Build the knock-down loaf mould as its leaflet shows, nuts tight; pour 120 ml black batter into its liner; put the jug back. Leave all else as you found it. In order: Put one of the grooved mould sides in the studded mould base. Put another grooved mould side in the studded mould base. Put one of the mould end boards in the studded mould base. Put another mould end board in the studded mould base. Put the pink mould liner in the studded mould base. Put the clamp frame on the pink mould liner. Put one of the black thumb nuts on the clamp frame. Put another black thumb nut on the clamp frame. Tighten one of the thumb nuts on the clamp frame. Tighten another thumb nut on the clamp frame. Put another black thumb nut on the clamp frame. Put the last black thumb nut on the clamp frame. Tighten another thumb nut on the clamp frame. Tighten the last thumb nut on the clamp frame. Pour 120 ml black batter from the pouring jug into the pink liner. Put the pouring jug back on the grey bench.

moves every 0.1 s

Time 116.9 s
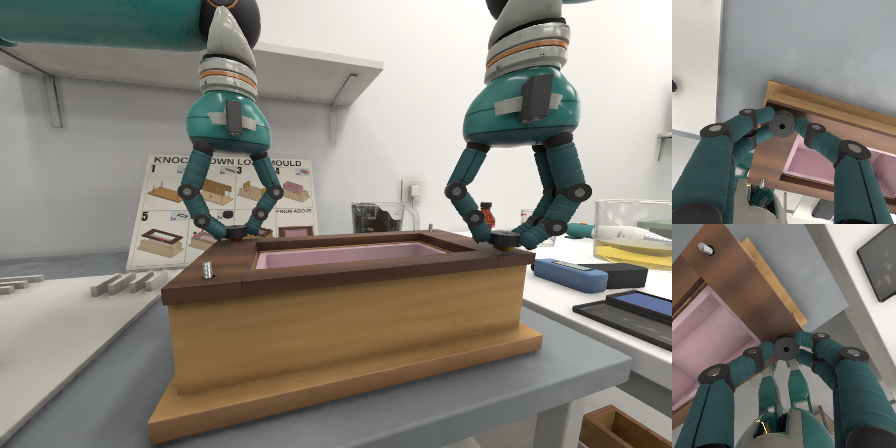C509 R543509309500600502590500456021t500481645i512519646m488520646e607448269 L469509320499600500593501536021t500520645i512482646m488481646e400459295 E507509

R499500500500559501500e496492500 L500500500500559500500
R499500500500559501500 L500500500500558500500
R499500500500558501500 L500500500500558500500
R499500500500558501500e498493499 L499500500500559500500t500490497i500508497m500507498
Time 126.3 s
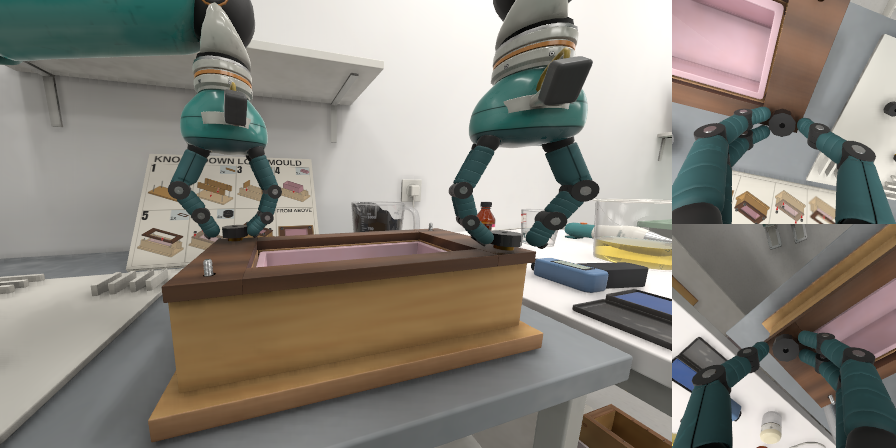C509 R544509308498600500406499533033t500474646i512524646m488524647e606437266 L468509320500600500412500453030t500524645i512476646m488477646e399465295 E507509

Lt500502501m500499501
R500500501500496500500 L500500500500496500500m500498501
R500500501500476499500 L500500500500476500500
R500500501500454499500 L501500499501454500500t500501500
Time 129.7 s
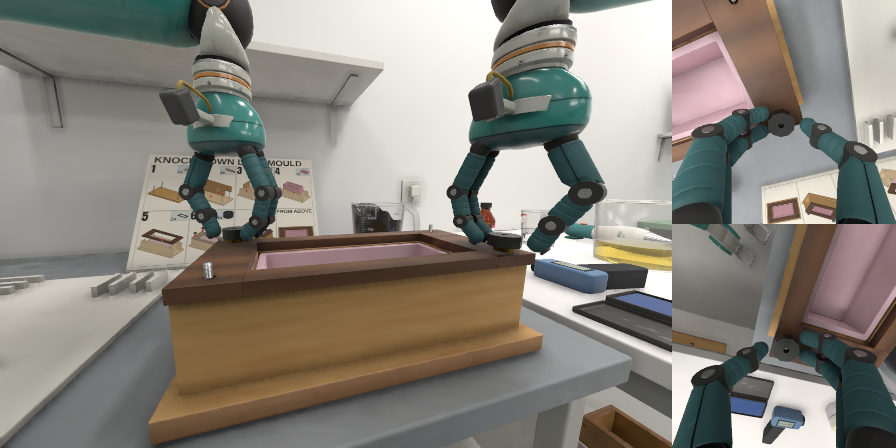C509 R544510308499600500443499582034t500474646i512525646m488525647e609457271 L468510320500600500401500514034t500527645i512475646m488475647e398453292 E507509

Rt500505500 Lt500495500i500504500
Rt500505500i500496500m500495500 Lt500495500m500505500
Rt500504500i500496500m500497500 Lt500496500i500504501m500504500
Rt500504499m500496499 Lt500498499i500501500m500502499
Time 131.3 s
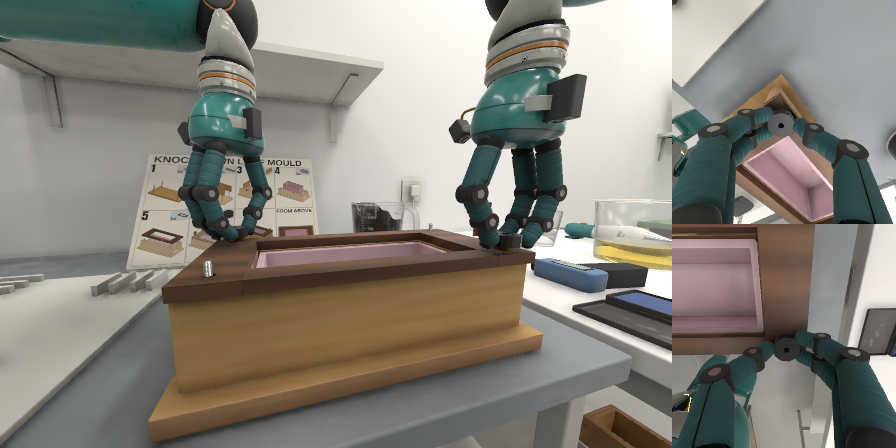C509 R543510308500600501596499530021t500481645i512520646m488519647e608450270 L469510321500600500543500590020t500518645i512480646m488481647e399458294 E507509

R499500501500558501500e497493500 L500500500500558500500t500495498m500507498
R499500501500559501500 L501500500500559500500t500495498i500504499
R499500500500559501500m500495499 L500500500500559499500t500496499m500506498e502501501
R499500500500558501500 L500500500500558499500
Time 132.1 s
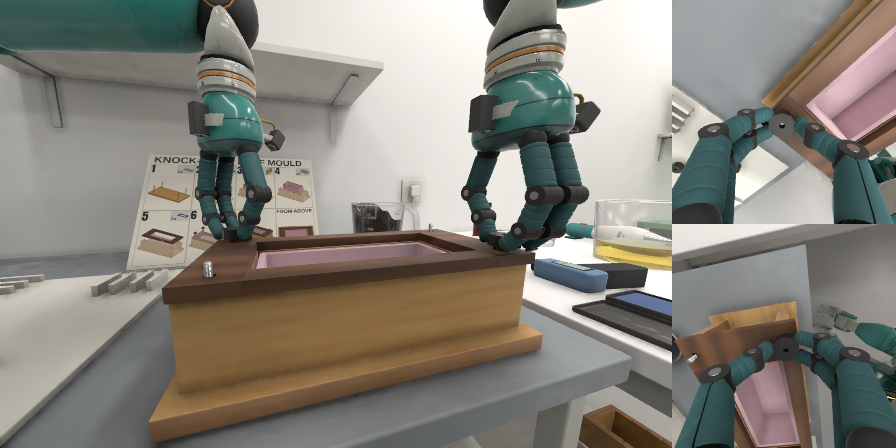C509 R543510309500600500503500400022t500480646i512520646m488519647e607445269 L469510320500600500576500435021t500519645i512481646m488481646e399462295 E507509

R500500500500559501500 L500501500500559500500
R501500500500559500500m500498499e498491497 L500500500500559500500t500494498e499502500
R501500500500558500500 L500500500499559500500t500492497i500505499m500507498
R501500499500558501500 L500500500499559499500t500491497m500508498
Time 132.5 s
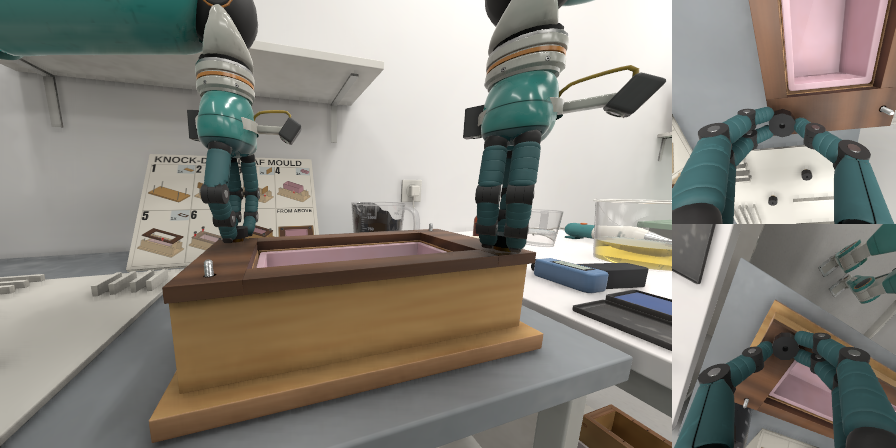C509 R543510309500600499426499433022t500480646i512520646m488518646e606442268 L469510320499600500498500400021t500519645i512481646m488481646e399463295 E507509

R501500499500559501500e500492496 L500500500500559499500i500506499
R501500499500559501500t500506498i500497499m500497499 L499500500500558500500t500491497
R500500498500558500500m500496499 L499500500500558500500i500505499m500507498
R500500498500555501500t500505498m500497499 L499500500499555500500t500494498i500503499m500505498
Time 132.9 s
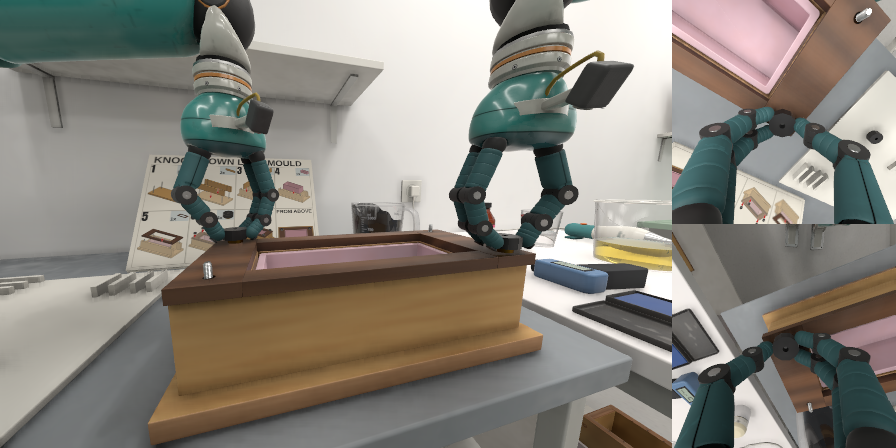C509 R544510308499600500401499513022t500480646i512520646m488518646e606439267 L468510320500600501423500436020t500519645i512481646m488482646e399465295 E507509

R500500499500535501500t500501500i500499500m500499500e497493498 L500500500499535500500t500498500i500501500m500502500
R500500499500513500500t500499500i500501500m500501500 L500500500500513500500t500501500i500499500m500499500e500498500
Rt500497500i500502500m500502500 Lt500502500i500498500m500498500
Rt500496500i500504500m500504500 Lt500503500i500497500m500497500
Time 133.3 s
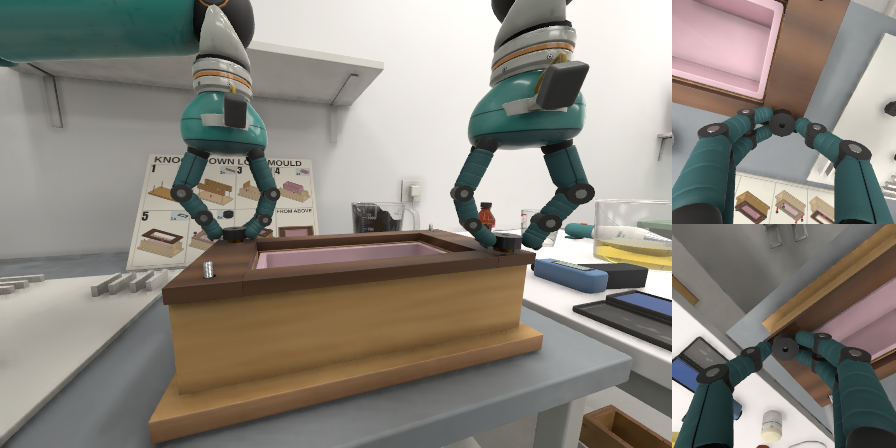C509 R544510308499600500406499534025t500478646i512521646m488520647e605437266 L468510320500600501411500454024t500520645i512480647m488480647e399465295 E507509

Rt500496500i500505500m500505500 Lt500504500i500496500m500496500
Rt500496500i500503500
Rt500498500 Lm500497500
Lt500502500i500498500
Ri500501500m500501500 L500500500
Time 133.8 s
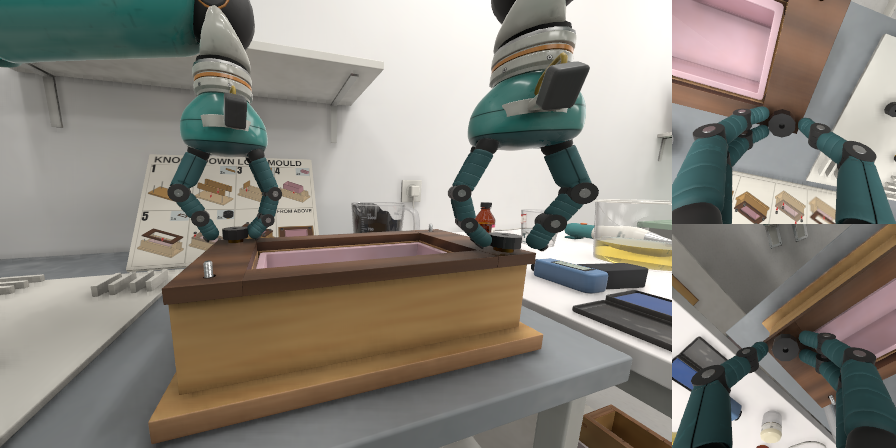C509 R544510308499600500406499534034t500474646i512525646m488525647e605437266 L468510320500600500412500453032t500525645i512475647m488476647e399465295 E507509

R500500500500496500500 L500500500500496500500
R500500500500476500500 L500500500500476500500
R500499501500454500500 L501499500500454500500
R500500502500444499500 L501499500500444500500
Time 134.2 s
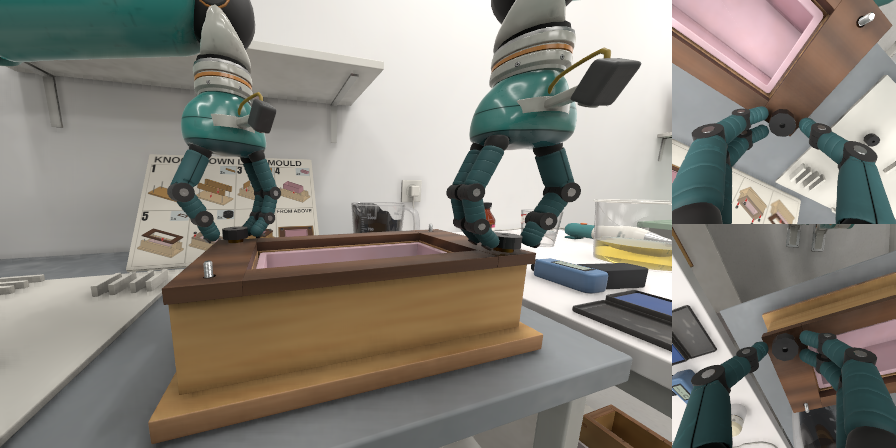C509 R544510309499600500401499488034t500474646i512525646m488525647e606439267 L469510320500600500441500419034t500526645i512475647m488475647e399465295 E507509

R499500501500442499500 L501500499500442500500t500501500
R498500501500442499500 L501500500501442500500e499494499
R499500501500442499500 L501500500501442501500
R499500501499441499500 L501500500500441501500
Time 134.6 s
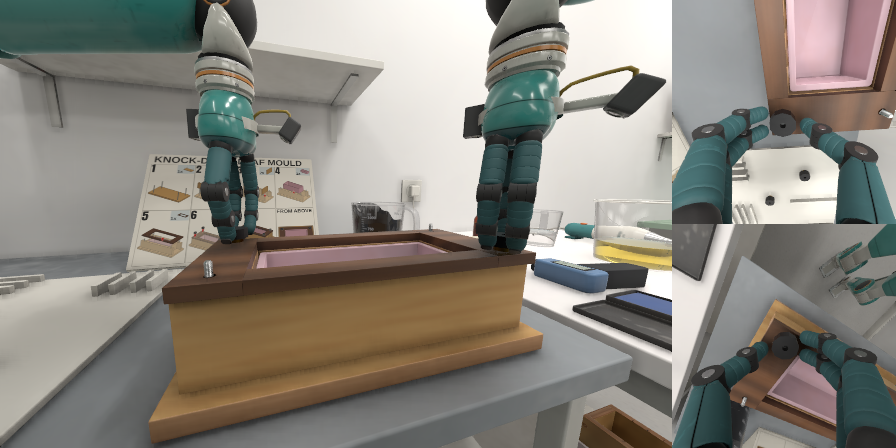C509 R543510309500600499444500417034t500474646i512525646m488525647e606442268 L469510320499600500524500403034t500526645i512475647m488475647e399463295 E507509

R499500500499441499500e500506503 L501500500500441500500
R499500500500442499500 L501500501501442500500
R499500500500441499500 L500500501501442500500e500494499
R498500499500442500500 L501499501500442500500
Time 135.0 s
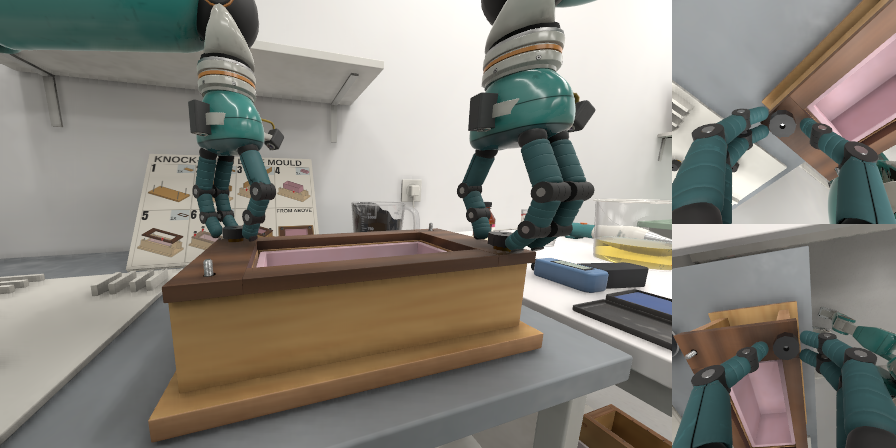C509 R543509309501600500528500404034t500474646i512525646m488525647e606445270 L469509320500600500589501455034t500527645i512475647m488475647e399461295 E507509

R498500499500442500500 L500500501500442500500
R499501499500441499500e501504501 L500501501500441500500
R500500499500441499500 L500500501501441500500e500494499
R500500499500442499500 L500500501501441501500
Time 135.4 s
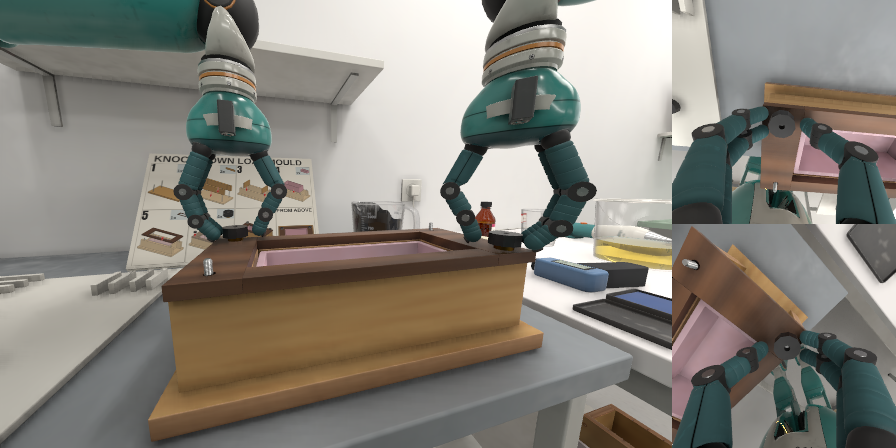C509 R543509309501600501592500460034t500474646i512525646m488525647e607447270 L469509320500600500592500540034t500527645i512475647m488475647e399460295 E507509

R500500499500442499500 L499499501500441501500
R500501499499442499500 L499501501500442500500
R500500499499442500500 L499500501501442500500
R500500499500441500500e503505499 L499500500500442500500e499493498
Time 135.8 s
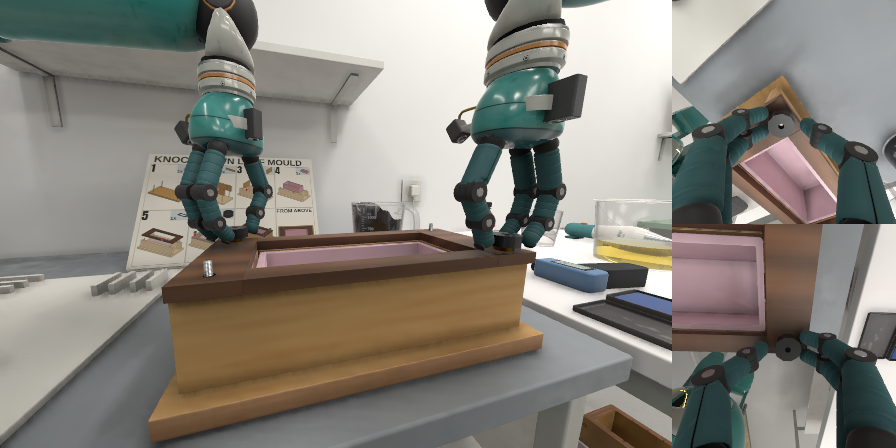C509 R542510308500600501590500543034t500474646i512525646m488525647e608451270 L469510321500600500529500596034t500527645i512475647m488475647e399458294 E507509

R501500499500442499500 L499500500500442500500
R501500499500441499500 L499499500500441500500
R501500499500442499500 L499500500500441500500
R501500500500442499500e503505499 L499500499500441501500
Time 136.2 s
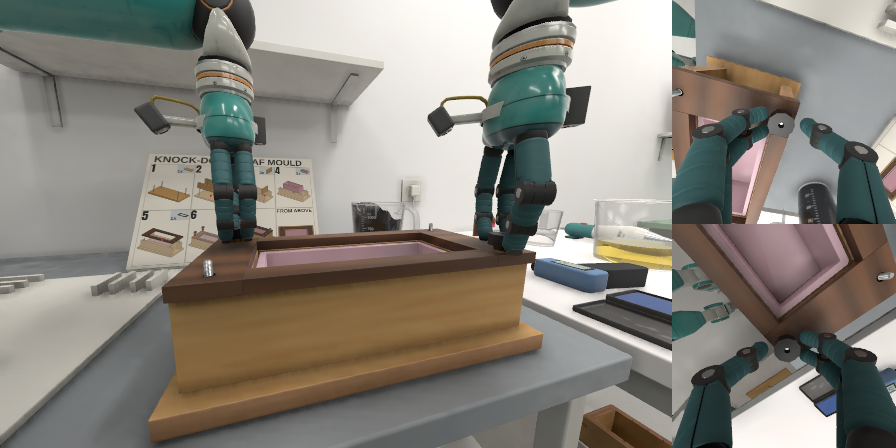C509 R543509308499600502535499594034t500474646i512525646m488525647e609453270 L469509321501600500455501589034t500527645i512475647m488475647e399456293 E507509

R501500500499442499500 L499500499500442501500
R501500500499441499500 L499500499501442500500
R501501501500446500500e501504500 L499500499500446500500e499493498
R501500501500465500500 L500500500500465500500
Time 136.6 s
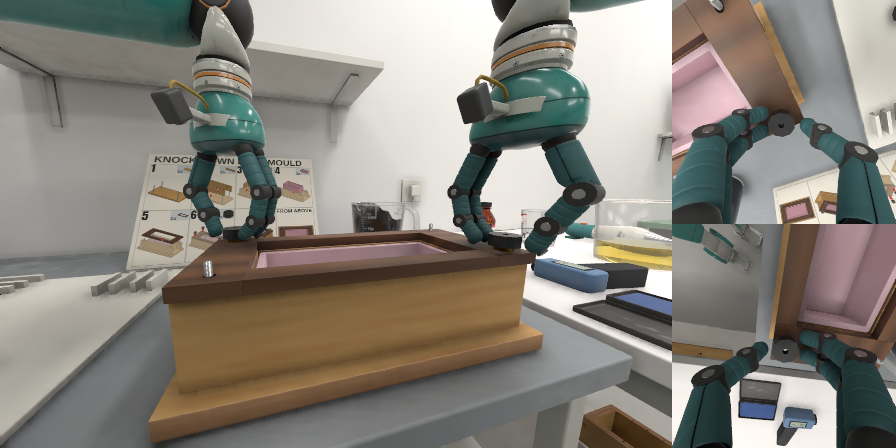C509 R543510308499600501453499588034t500474646i512525646m488525647e609456270 L468510320500600500403500526034t500527645i512475647m488475647e398453292 E507509

L500500500
hold
L500500500500500500500
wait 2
Rt500505500i500496500m500496500 Lt500497500i500504500m500505500
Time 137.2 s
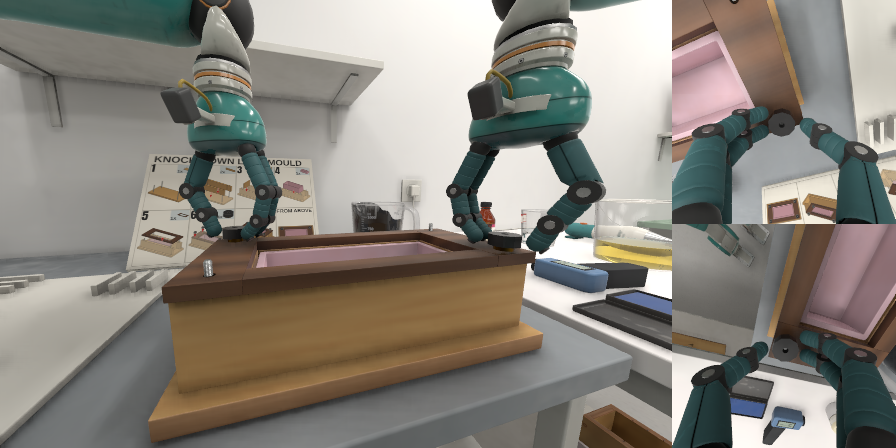C509 R543509308499600501444499583034t500474646i512525646m488525647e609455270 L468510320500600500401500514034t500527645i512475647m488475647e398453292 E507509

Rt500511500i500489500m500489500 Lt500489500i500511500m500511500
Rt500507498i500496499m500495499 Lt500495499i500504499m500505499
Rt500503500i500498500m500498500 Lt500499501i500501500m500503500
Rt500507498i500496499m500495499 Lt500496499i500505499m500505499
Rt500516494i500488497m500487496 Lt500486495i500513496m500512496
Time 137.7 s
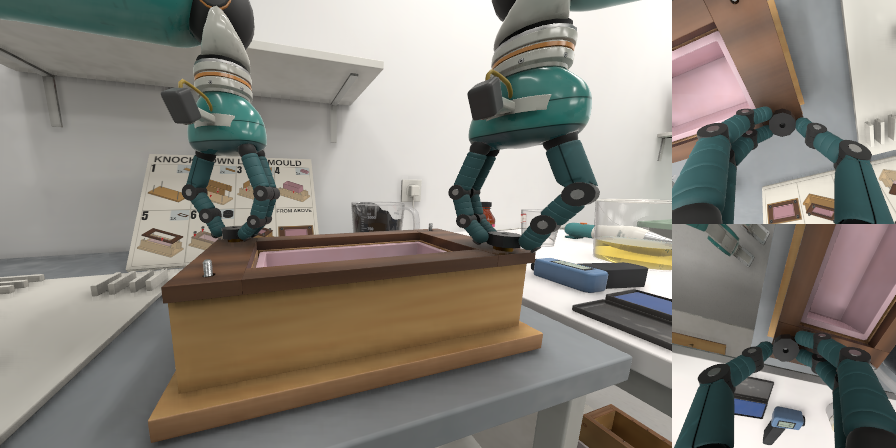C509 R543509308499600501444499583023t500480646i512520646m488520647e609455270 L468510320500600500401500514024t500521645i512479647m488481647e398453293 E507509

Rt500524489i500482494m500481493 Lt500479491i500518493m500518493
Rt500525488i500482493m500481492 Lt500484494i500514495m500514495
R500500500500504500500m500481492 L499499500500504500500
R499500500500523500500 L500499500500523500500t500485494
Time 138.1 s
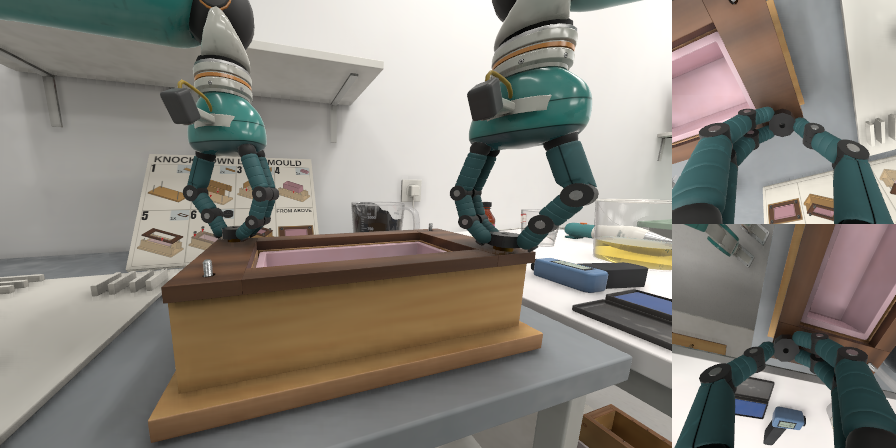C509 R543510308499600501445499584019t500482645i512517646m488518646e609455270 L468510320500600500401500517019t500518645i512481646m488483646e398453293 E507509

R499499500500544500500 L500500501500544500500t500484493i500515495m500515494
R499499500501554501500 L500500501500554500500t500483493i500516495m500516494
R499500500501557501500e498492499 L500500501500557500500
R499499500500557501500 L500500501499556500500t500480491i500518493m500517493
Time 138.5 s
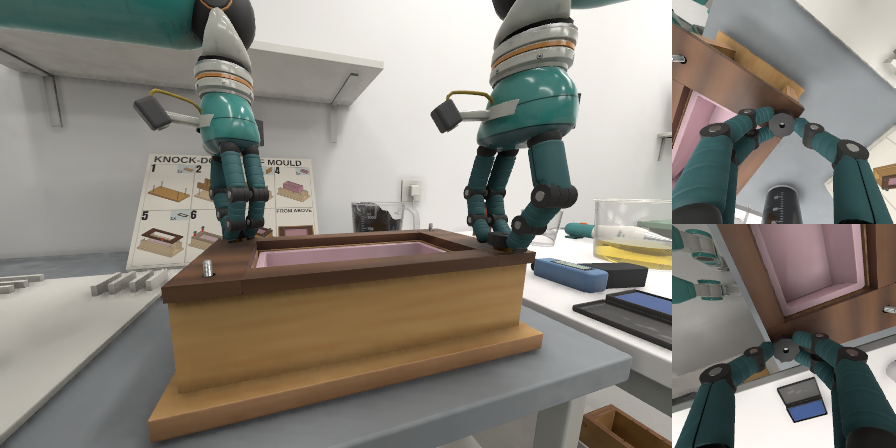C509 R543510308499600502505498600019t500482645i512517646m488518646e609454270 L469510321500600500430500571019t500518645i512481647m488483646e398455293 E507509

R499499500500557500500 L500500501499556500500t500478490i500519492m500519492
R499499500500557500500 L500500500500557500500e501502501
R499499500500556501500e497492500 L500499500500557499500
R500499500501557501500 L500499500500557499500
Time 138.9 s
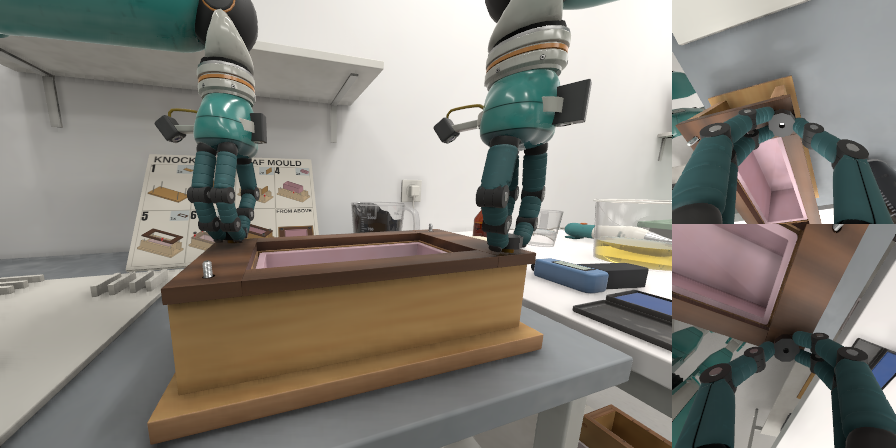C509 R543510308500600501584499554018t500482645i512518646m488518646e608451270 L469510321500600499517501599018t500518645i512482646m488483646e399457294 E507509

R500499500501556500500 L500499500500556500500
R500499500500556500500 L500499500500556500500
R500499499500556501500e498493499 L500499500500556500500
R500499499500557501500 L500499500500556499500
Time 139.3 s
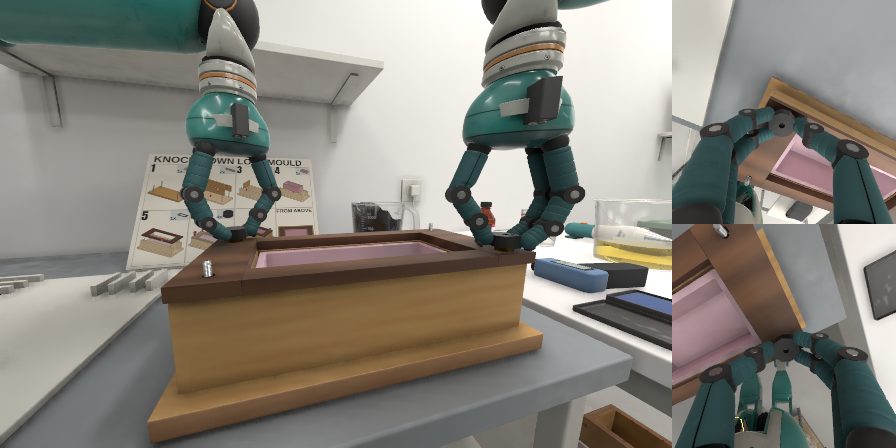C509 R543510309501600501597499474018t500482645i512518646m488518646e607449270 L469510320499600499584501554018t500518645i512482646m488483646e399459294 E507509

R500499499500557501500 L500499500500557499500
R500499500500557501500e498492499 L500499500500557500500e501502501
R500499499500556501500 L500499500500557500500
R499499499500557500500 L500499500500557499500
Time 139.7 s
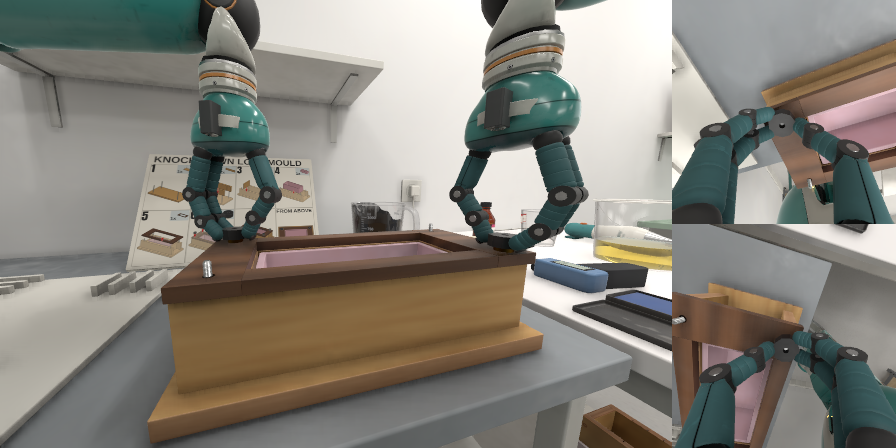C509 R543510309501600499545499411019t500482645i512517646m488518646e607446270 L469510320499600500596501473018t500518645i512482646m488483646e400461295 E507509

R499499499500557500500 L500499500500557499500
R499499499501556501500e499491497 L500499500500557499500
R499499499501557501500 L500499500500557500500e500501500
R499499499500557501500 L500499500500557499500
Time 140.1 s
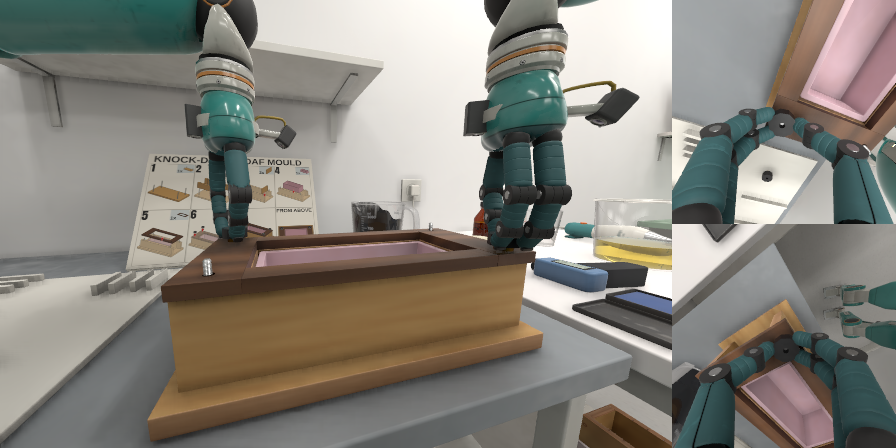C509 R544510309500600499474499403019t500482645i512517646m488518646e606443269 L469510320499600500554500416018t500518645i512482646m488484646e399463295 E507509

R499499499500554501500 L500499500500555499500
R499499500500535501500 L501499500500536499500
hold
Ri500488495m500478492
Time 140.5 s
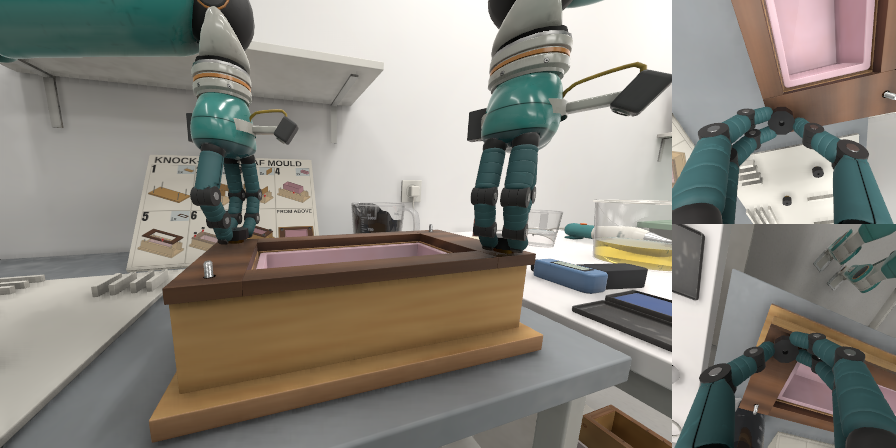C509 R544510308499600498423498436018t500482645i512514645m488519646e606442268 L468510320499600500496500400018t500518645i512480646m488486646e399464295 E507509

R498499502501501500500 Li500522492m500515494
L504499500500501500500
hold
R498499502500502501500 L503499500500503499500
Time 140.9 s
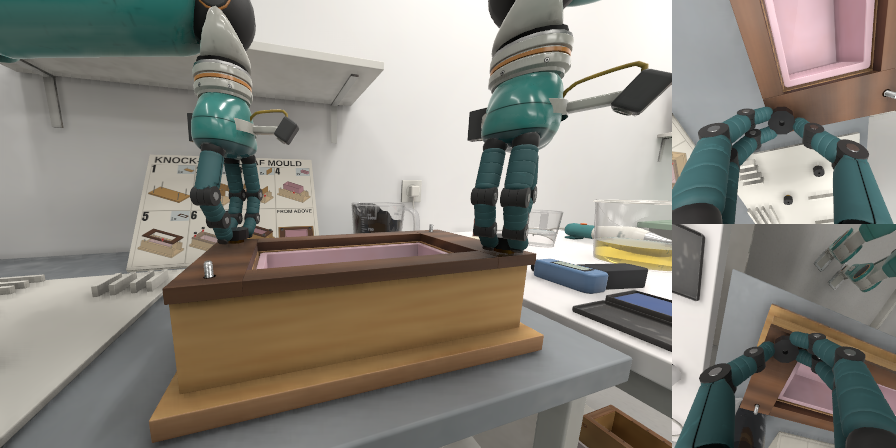C509 R544510308500600499423499436018t500482645i512514645m488519646e606442268 L468510320499600500495500400018t500518645i512480646m488486646e399464295 E507509

R499499501500512501500 L502499500500512499500
R499500499500523500500 L500500500500523500500
R499500499501529500500 L501500500500528500500
R498500500501529500500 L502500500499528500500t500480490m500510495
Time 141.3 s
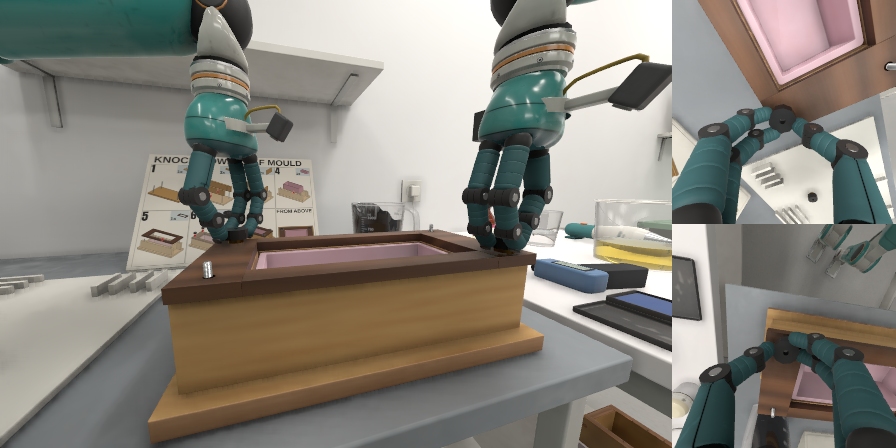C509 R544510308500600499408499460017t500482645i512513645m488520647e607441267 L467510320499600501468501405015t500517645i512480647m488490645e398465294 E507509

R499500500500518500500i500490496m500477491 L502500499499518499500t500481491i500522492m500507496
R498500501500507501500 Lm500505498
Rt500523489i500495497
Lt500482492m500504498
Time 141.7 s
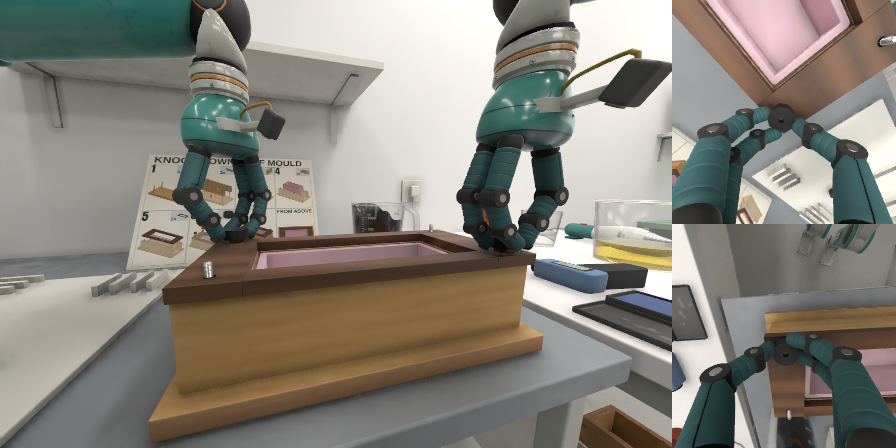C509 R544510307499600498403499475016t500482645i512510644m488520647e607441267 L467510321500600501455500411015t500517644i512478647m488491645e398465294 E507509

Rt500517493i500497499m500482494 L504500498500502500500t500487494i500518494m500503498
Rt500506498i500499500m500494498 Lt500495498i500506498m500501499
Rt500499500i500501500m500501500 Lt500501500i500499500m500499500
Rt500498500i500502500m500502500 Lt500502500i500498500m500498500
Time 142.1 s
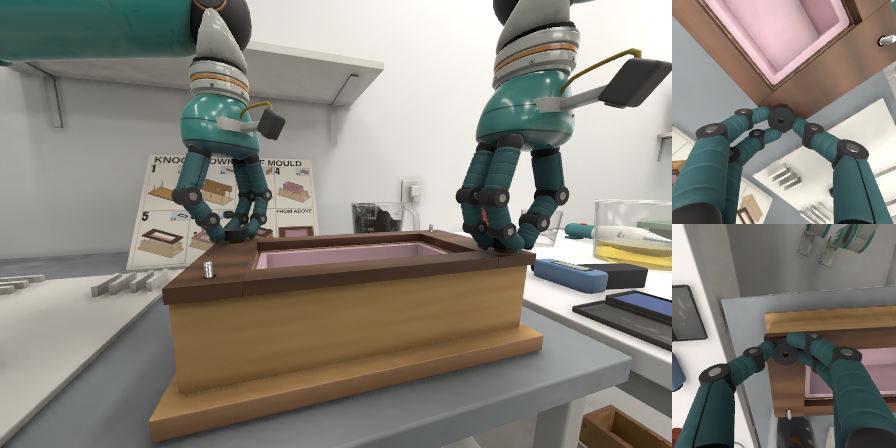C509 R544510307499600498403499476018t500481645i512511645m488521647e607441267 L467510320499600501454501411017t500517644i512477647m488490645e398465294 E507509

R499500503t500497500i500503500m500503500 Lt500503500i500498500m500497500
Rt500497500i500505500m500504500 Lt500504500i500497500m500495500
Rt500493500i500514501m500505500 Lt500508500i500493499m500483501
Rt500492500i500516502 L504499499t500507501i500495500m500480502
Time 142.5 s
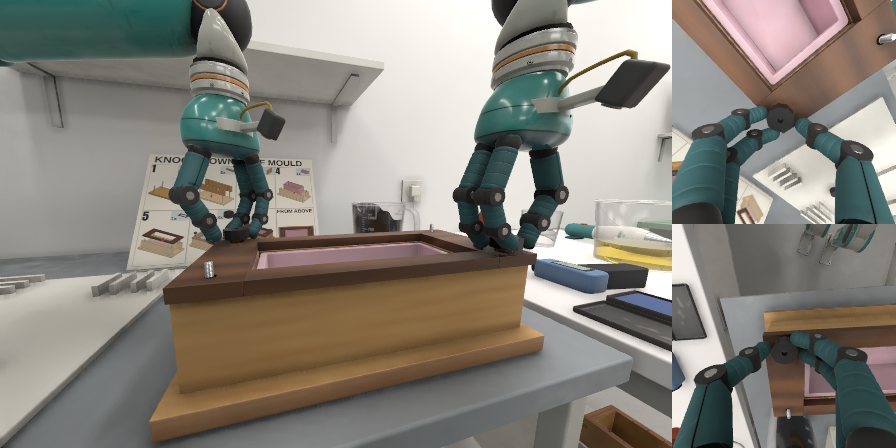C509 R544510308499600499403499476028t500476645i512517645m488525647e607441267 L467510320499600501454500411027t500523644i512473647m488485645e398465294 E507509

Rt500496500i500514502 L503499499t500505501i500499500m500481502
Ri500505501 Li500502500m500494501
R500497499i500499500 L499498500t500502500
R500482498i500498500e499489495 L497485500500498500500t500502500i500501500m500503500e500498500
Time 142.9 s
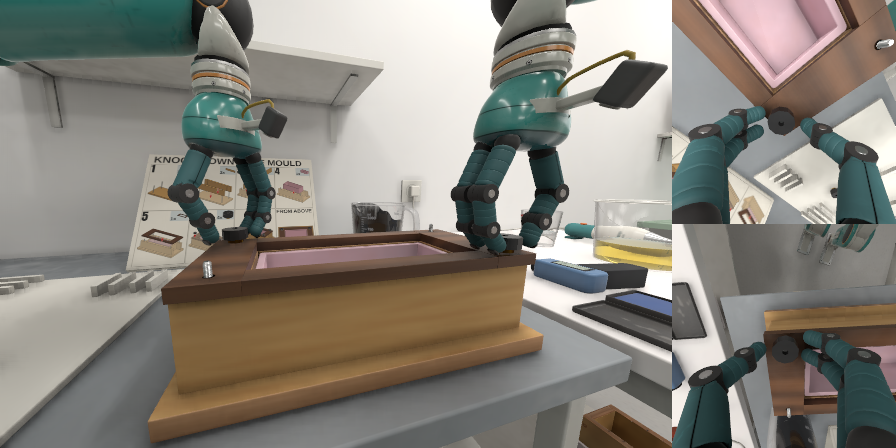C509 R544510308499600499403499475039t500471645i512529646m488527647e607441267 L468510320499600501453500412040t500527645i512472647m488470647e398465294 E507509

R502468497500499500500t500499500i500499500m500501500 L494472500500495500500e498484497
R507468496500491500500 L488476496500487500500e491481492
R513478495499480499500 L483488492500479500500e485488488
R518489494499471499500 L480497490500474500500
